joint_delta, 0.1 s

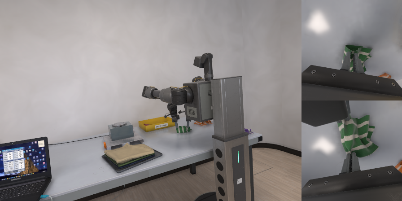R joints 101 -5 -118 118 -66 -14 153, 413 -22 66, 22 0 -98, 82 -54 18, 4. L joints 97 16 -114 111 -55 -7 57, 472 65 66, 8 -21 -98, 81 -55 19, 10. Torso joints 702. Base. Camera -990 899 545, 92 -37 -12, -38 -92 -11

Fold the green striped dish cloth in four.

R475448483494478471553496 L476521481541521433500496 B500500500
